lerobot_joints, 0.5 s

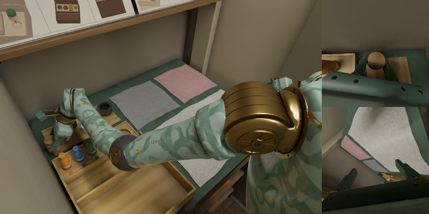R joints 27 3 -37 116 61 -103 -28, 432 64 970, 34 63 -70, -83 -15 -54, 110. L joints 8 46 37 58 31 -100 -73, 211 805 849, -30 49 -82, 85 53 0, 43. Torso joints 356. Base. Camera -212 378 1495, 72 6 -69, 12 -99 4
{"right_j1.pos": 27.4, "right_j2.pos": 2.6, "right_j3.pos": -37.4, "right_j4.pos": 115.7, "right_j5.pos": 61.4, "right_j6.pos": -102.6, "right_j7.pos": -27.8, "right_grip.pos": 100, "left_j1.pos": 8.3, "left_j2.pos": 46.4, "left_j3.pos": 37.0, "left_j4.pos": 58.4, "left_j5.pos": 30.6, "left_j6.pos": -99.8, "left_j7.pos": -72.9, "left_grip.pos": 39, "t1.pos": 355.5, "forward.pos": 0.0, "left.pos": 0.0, "turn_left.pos": 0.0}

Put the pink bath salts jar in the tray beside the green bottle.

{"right_j1.pos": 27.4, "right_j2.pos": 2.6, "right_j3.pos": -37.5, "right_j4.pos": 115.8, "right_j5.pos": 61.4, "right_j6.pos": -102.6, "right_j7.pos": -27.8, "right_grip.pos": 100, "left_j1.pos": 12.5, "left_j2.pos": 39.4, "left_j3.pos": 37.0, "left_j4.pos": 76.5, "left_j5.pos": 32.6, "left_j6.pos": -118.9, "left_j7.pos": -68.0, "left_grip.pos": 30, "t1.pos": 355.6, "forward.pos": 0.0, "left.pos": 0.0, "turn_left.pos": 0.0}
